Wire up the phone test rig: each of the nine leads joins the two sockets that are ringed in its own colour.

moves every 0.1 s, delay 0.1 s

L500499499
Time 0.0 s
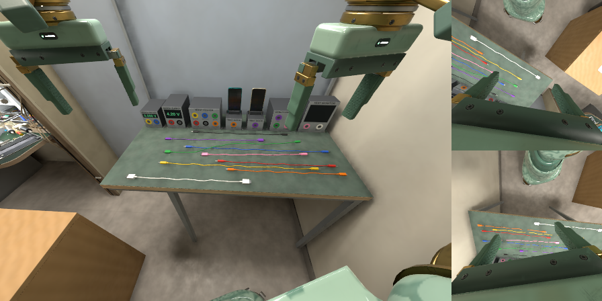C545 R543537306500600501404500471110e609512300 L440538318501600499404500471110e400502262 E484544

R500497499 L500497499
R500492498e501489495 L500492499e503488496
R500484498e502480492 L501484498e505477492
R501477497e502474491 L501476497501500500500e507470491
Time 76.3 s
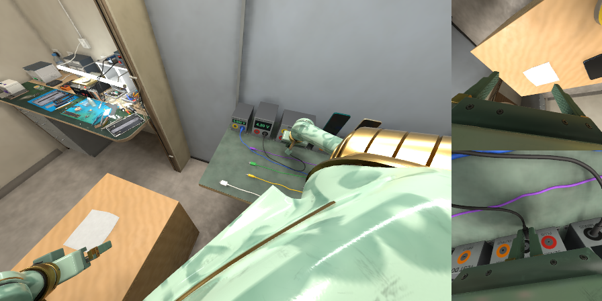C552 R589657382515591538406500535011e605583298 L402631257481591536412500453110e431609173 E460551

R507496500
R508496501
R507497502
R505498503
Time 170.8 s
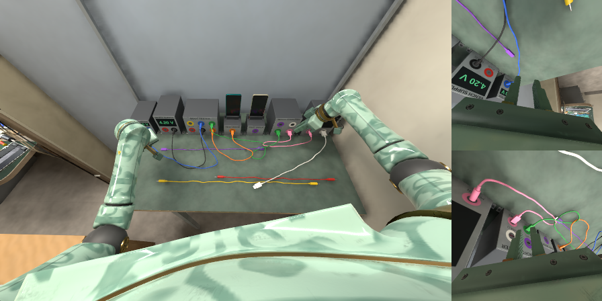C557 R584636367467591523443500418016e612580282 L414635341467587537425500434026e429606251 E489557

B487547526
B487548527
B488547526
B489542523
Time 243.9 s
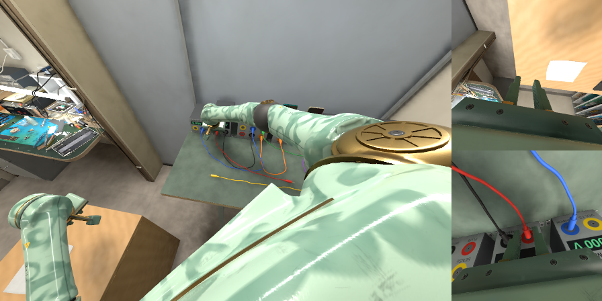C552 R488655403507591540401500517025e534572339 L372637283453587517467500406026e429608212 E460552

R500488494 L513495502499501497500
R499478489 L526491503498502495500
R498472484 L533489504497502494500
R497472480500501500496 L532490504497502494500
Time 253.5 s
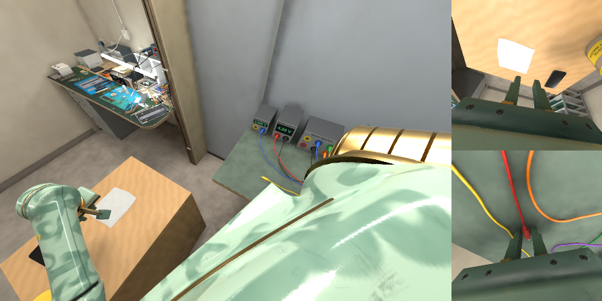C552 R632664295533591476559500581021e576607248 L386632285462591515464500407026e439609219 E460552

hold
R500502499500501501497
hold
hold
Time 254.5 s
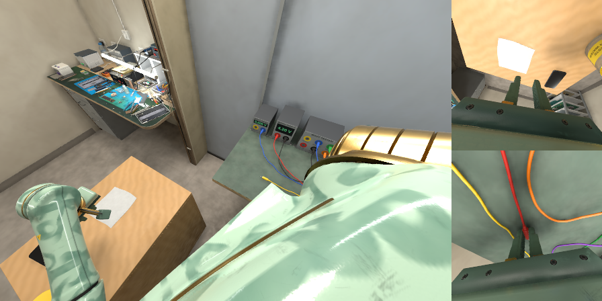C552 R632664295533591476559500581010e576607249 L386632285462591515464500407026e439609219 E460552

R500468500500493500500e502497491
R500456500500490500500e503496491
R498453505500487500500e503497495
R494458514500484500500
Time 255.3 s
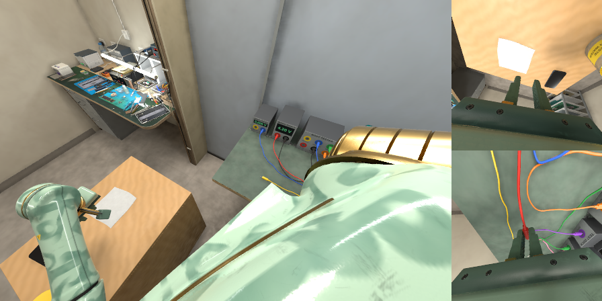C552 R628638304539591489528500596010e578606247 L386632285462591515464500407026e439609219 E460552

R483498535500480500500e512497510
R482499536500480500500e512497512
R482499536500480500500e512498513
R482500535501481500500e512497514
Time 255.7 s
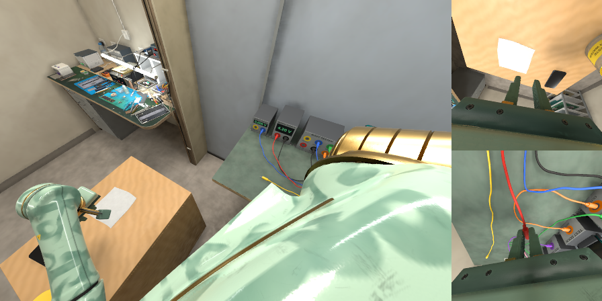C552 R621637319541591500499501600010e582605252 L386632285462591515464500407026e439609219 E460552

R481499535501481501500e512497515
R481499535501480501500
R482499535500480500500
R482499535500480500500
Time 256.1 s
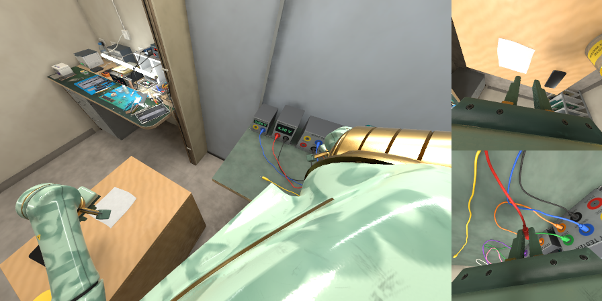C552 R613637334539591512471500596010e587604258 L386632285462591515464500407026e439609219 E460552

R481499536501481500500
R481499535501481500500e513493521
R481499535501480500500
R482500534500480500500
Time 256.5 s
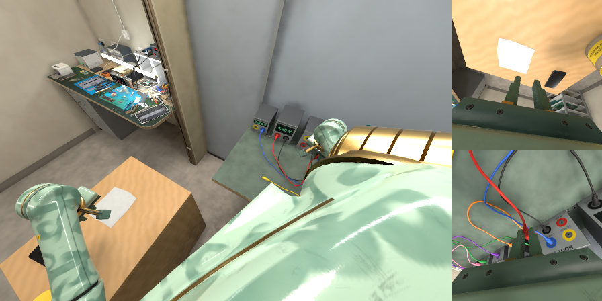C552 R606637349535591522445500584010e592602267 L386632285462591515464500407026e439609219 E460552

R483505534500480500500
R485513533500481501500
R489522528501483501500
R495531519501487500500
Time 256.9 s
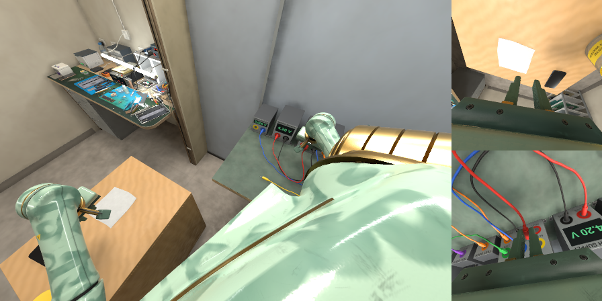C552 R599640364527592530424501565010e595599277 L386632285462591515464500407026e439609219 E460552

R501535512501490500500
R504533510501493500500
R505524509501496500500
R504512506
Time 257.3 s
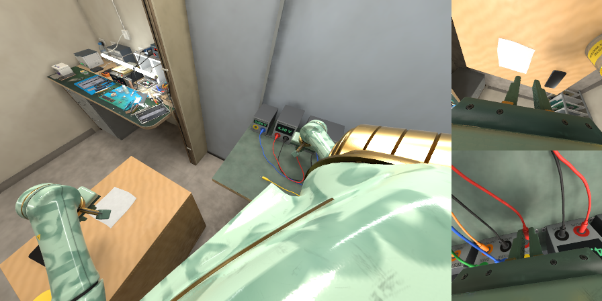C552 R598653370521591534414500552010e595598281 L386632285462591515464500407026e439609219 E460552

R503503503
hold
hold
hold
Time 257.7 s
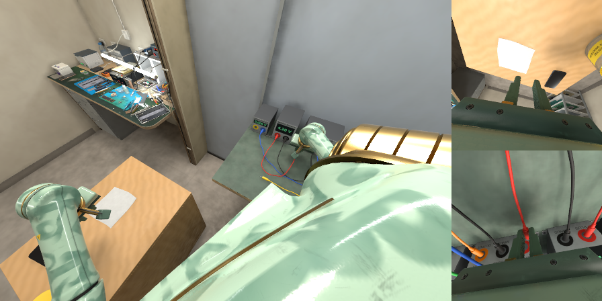C552 R599657372521591535414500551010e595598282 L386632285462591515464500407026e439609219 E460552

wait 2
R502499500499500501500
R504498500
R505498500499499501500
R505498500
R503499500
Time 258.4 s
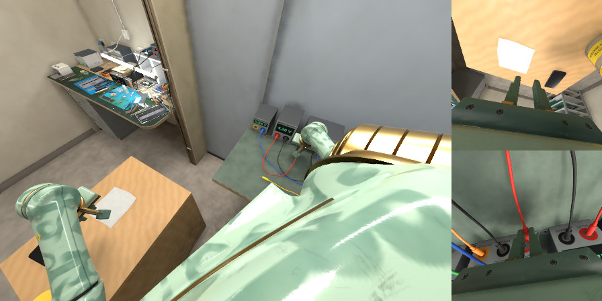C552 R600656372520592534414500550010e596597283 L386632285462591515464500407026e439609219 E460552

hold
hold
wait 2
R503498499
R505498499
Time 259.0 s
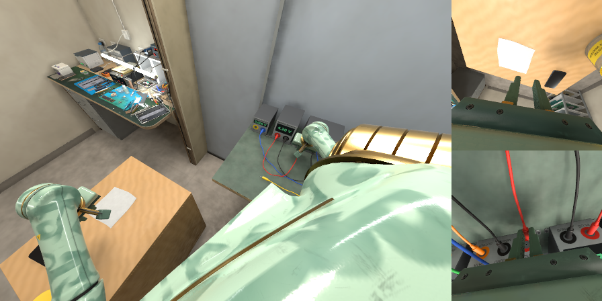C552 R601656372519592534413500550010e596597283 L386632285462591515464500407026e439609219 E460552

R507497500
R507498501
R505498503
R504499505
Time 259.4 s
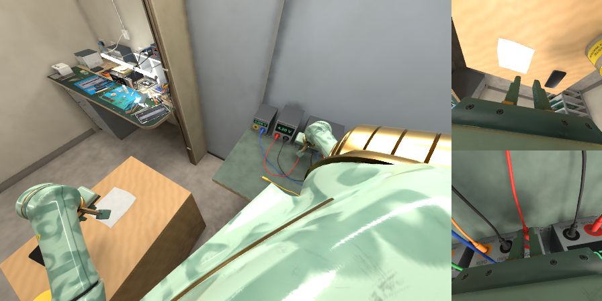C552 R604655372519592534413500550010e597596283 L386632285462591515464500407026e439609219 E460552

R503499505
R503500504
R503499503
hold
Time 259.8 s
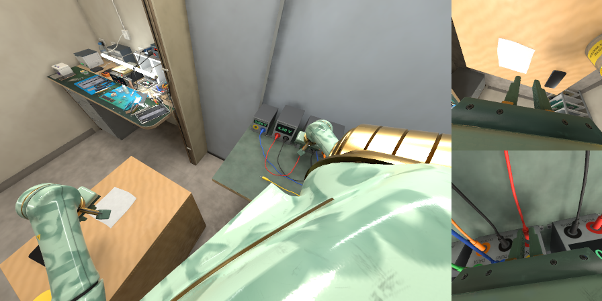C552 R605655374519592534413500550010e597596285 L386632285462591515464500407026e439609219 E460552

hold
R503499503
R505499506
R506499508
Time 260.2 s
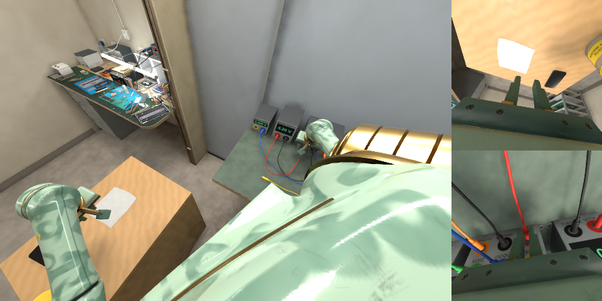C552 R606655375519592534413499550010e598596286 L386632285462591515464500407026e439609219 E460552

R506500508
R506500507
R505500505
hold
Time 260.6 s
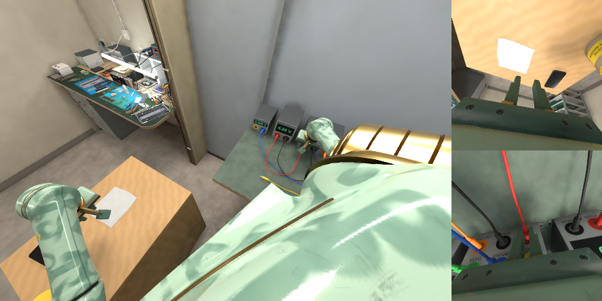C552 R607655377518593533413499550010e598595288 L386632285462591515464500407026e440609219 E460552

hold
R502499501
R500499498
R500499497
hold
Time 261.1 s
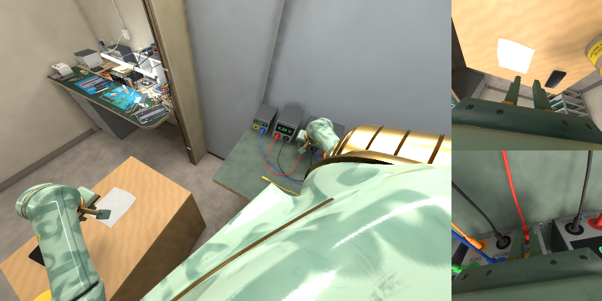C552 R606655376519592534413500550010e597595286 L386632285462591515464500407026e439609218 E460552

hold
R500499498499501499515
hold
R500498498500500500500
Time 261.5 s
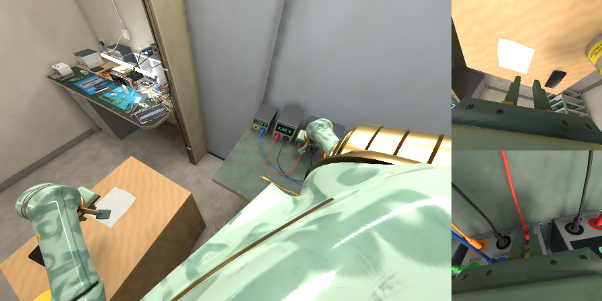C552 R606656376519592534413500550022e597595286 L386632285462591515464500407026e439609218 E460552

R500499499
R499495498
R497487495
R494478489
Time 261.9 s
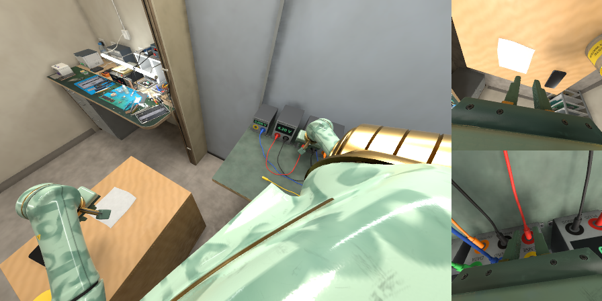C552 R606655376519592534413500550025e598595286 L386632285462591515464500407026e439609219 E460552

R490471482e509495484
R483469476500497500500
R477472470500493500500
R473479470499488500500
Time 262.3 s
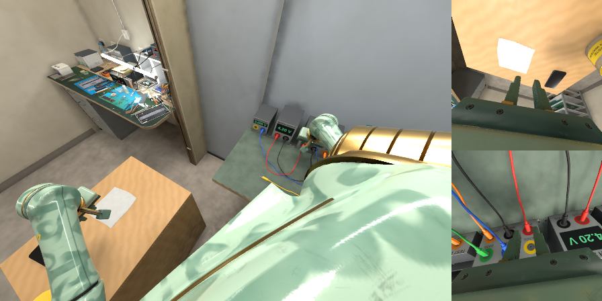C552 R602644369519592535413500549025e601594279 L386632285462591515464500407026e439609219 E460552

R472488475499484500500
R473496481500481500500
R475499484500480500500
R476499485500481501500
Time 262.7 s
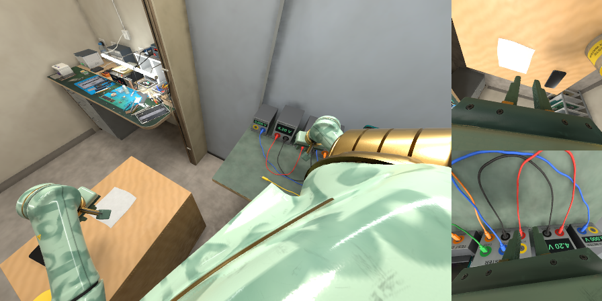C552 R591637359512592538404500529025e603592270 L386632285462591515464500407026e439609219 E460552

R476499485500481501500
R476500486500481500500
R476500486500480500500
R477500486500480500497
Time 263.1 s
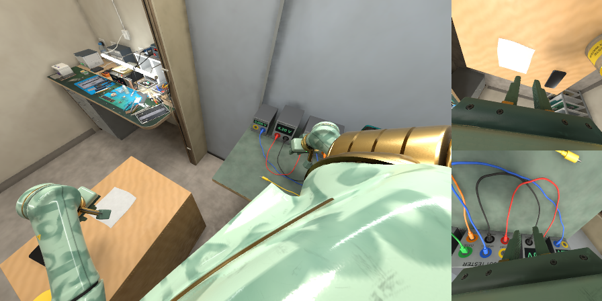C552 R581637353501592540400500502025e605590264 L386632285462591515464500407026e439609219 E460552

R477500486500481501500
R477500485500481501500
R477500485500481500500
R476500485500480500500
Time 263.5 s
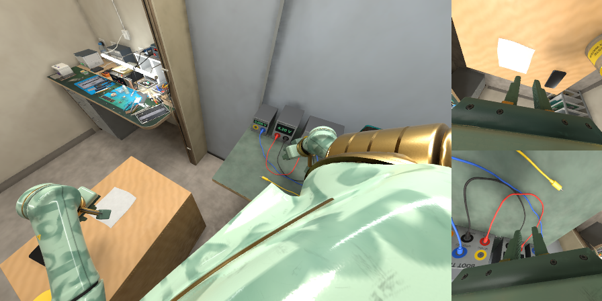C552 R571637347490592538404500474022e608587262 L386632285462591515464500407026e439609219 E460552

R477500486500481500500
R478500486500481501500e503497499
R477502485500480501500e502498500
R478504485501481501500e503496502
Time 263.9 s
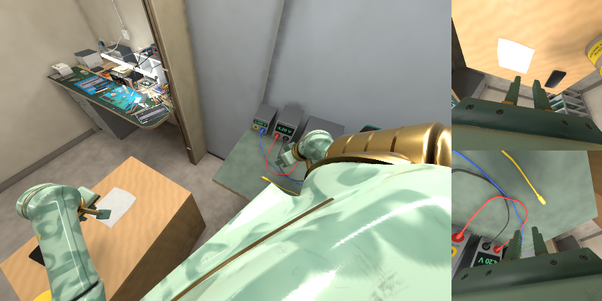C552 R561637341479592534415500448022e610584261 L386632285462591515464500407026e439609219 E460552

R480507486501481500500e503497504
R482514487500481500500e500500505
R485523490500482500500
R490531493500484500500
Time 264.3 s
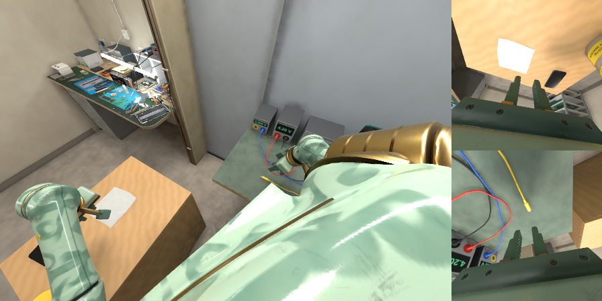C552 R552641336470591527433500426022e610584263 L386632285462591515464500407026e439609219 E460552

R495537496500487500500
R499531499500492500500
R501518500
R501506499500499500500
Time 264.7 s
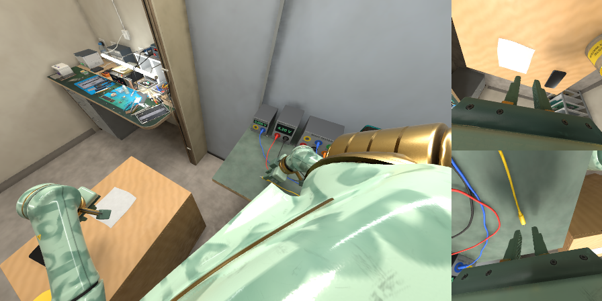C552 R549655334466592521448500414022e608587265 L386632285462591515464500407026e439609218 E460552

R500501499
hold
hold
hold
hold
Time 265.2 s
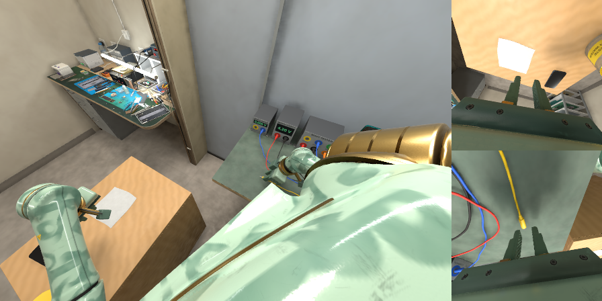C552 R550657334465592521449500414022e608587265 L386632285462591515464500407026e439609219 E460552

R502509502
R504518504500501500500e492509499
R504520504
R502515502500501500500
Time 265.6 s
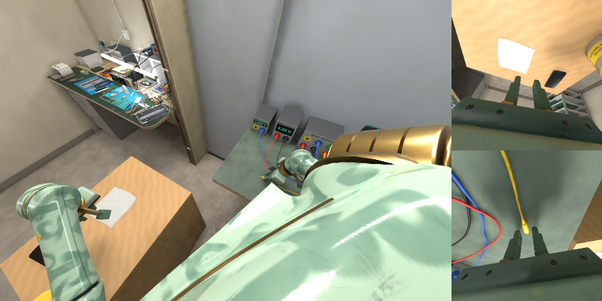C552 R551662335465592521448500414022e606589265 L386632285462591515464500407026e439609219 E460552

R501508501
hold
hold
R500501499500500500495
hold
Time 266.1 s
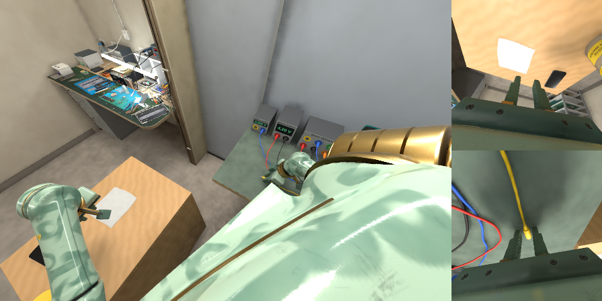C552 R551664335465591521448500415022e605591265 L386632285462591515464500407026e439609219 E460552

hold
hold
R500501500500500500483
hold
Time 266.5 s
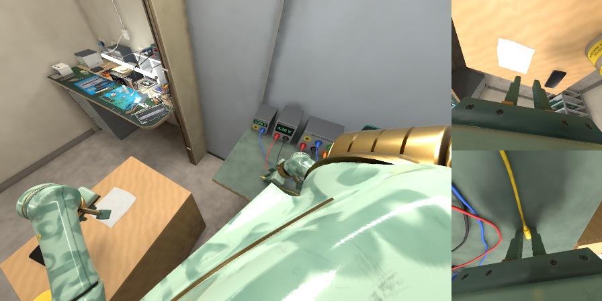C552 R551664335465591521448500415018e605591265 L386632285462591515464500407026e439609219 E460552

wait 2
R500499499
R500489500500502500500
R500476500500505500500
R501464500500507500500
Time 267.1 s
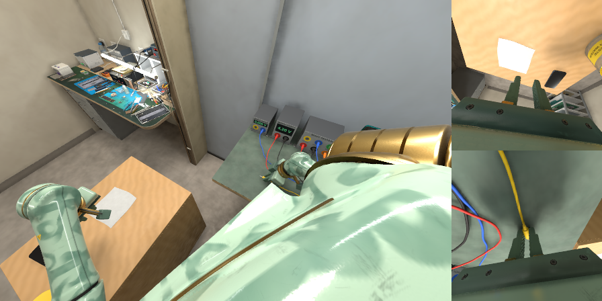C552 R551663335465591522447500415011e605590265 L386632285462591515464500407026e439609218 E460552

R500456502500509500500e509490497
R498455509499513500500e506494503
R497462516499516500500e501500511
R495472524500518500500
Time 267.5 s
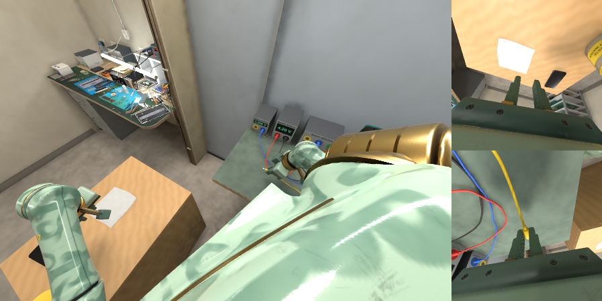C552 R551646337469591526436500423011e608586264 L386632285462591515464500407026e439609219 E460552

R494482529500518500500
R494490533500519500500
R494496534500519500500
R494498535501519500500
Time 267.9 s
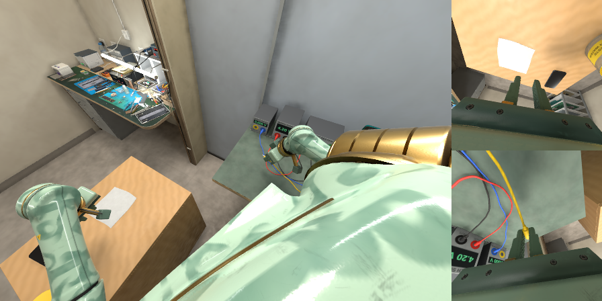C552 R549637348477592533418500443011e606590274 L386632285462591515464500407026e439609219 E460552

R494498535500518500500
R494499535500518500500e477514529
R493499535500519500500
R493499535501519500500
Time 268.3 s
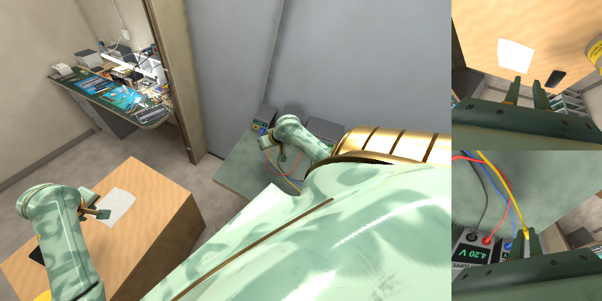C552 R546637363486592538406500467011e598595286 L386632285462591515464500407026e439609219 E460552

R494498535501519500500
R495498534500519500500
R494499534500519500500
R494499534501518500500
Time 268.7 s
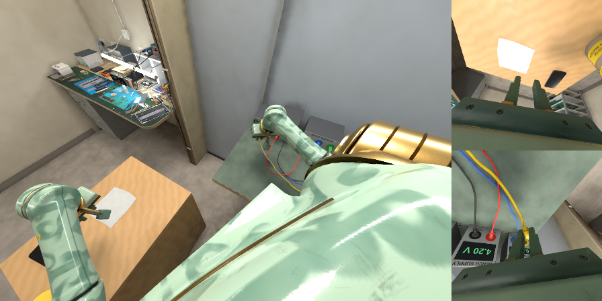C552 R543637378497592540400500494011e586599298 L386632285462591515464500407026e439609219 E460552

R494499534501518500500
R494500534500519500500
R495502533500519500500
R496510531501518500500
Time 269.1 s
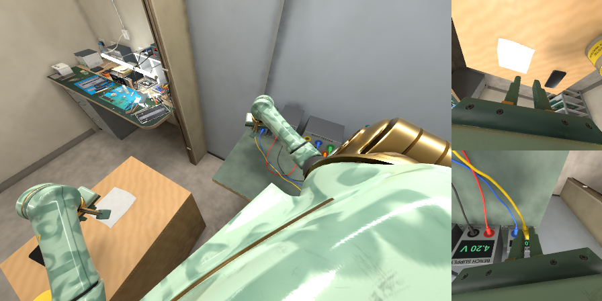C552 R540637392508592539402500521011e572600310 L386632285462591515464500407026e439609219 E460552

R498519528501517500500
R501528521501514500500
R504533514501510500500
R506533509501506500500
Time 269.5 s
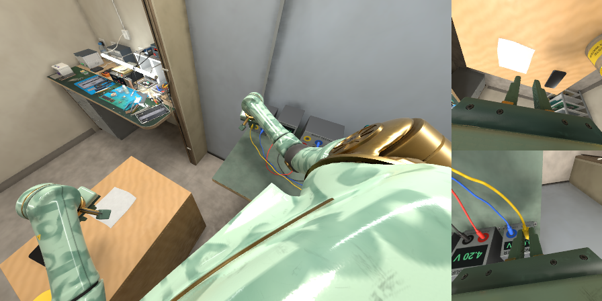C552 R539645403518592536410500544011e560597319 L386632285462591515464500407026e439609219 E460552

R506528508500504500500
R505517506
R503506504
R502500502501500501500
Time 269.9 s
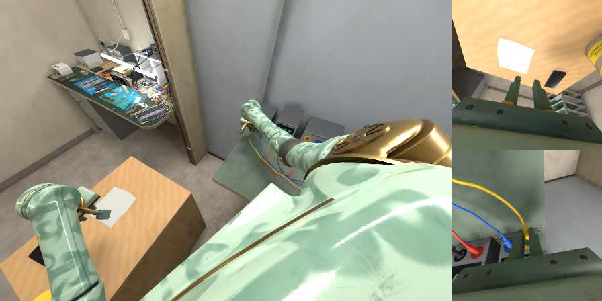C552 R541656407521592534414501550011e556595322 L386632285462591515464500407026e439609219 E460552

hold
hold
hold
hold
R503499500
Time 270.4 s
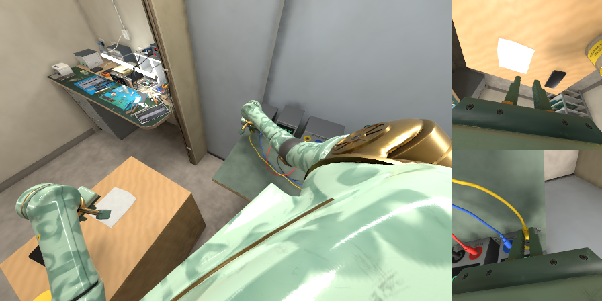C552 R542656408520591535414500550011e557595322 L386632285462591515464500407026e439609219 E460552

R505499501
R505499502
R504499503
R504499505
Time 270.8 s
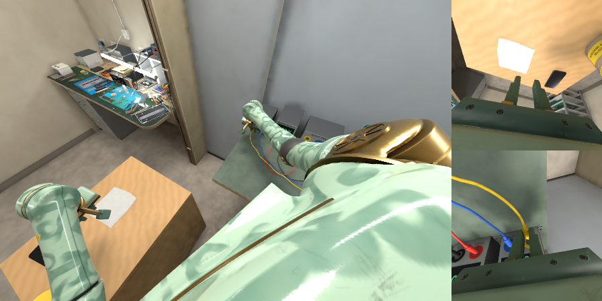C552 R543656408520591535414500550011e557594322 L386632285462591515464500407026e439609219 E460552

R504499506
hold
hold
hold
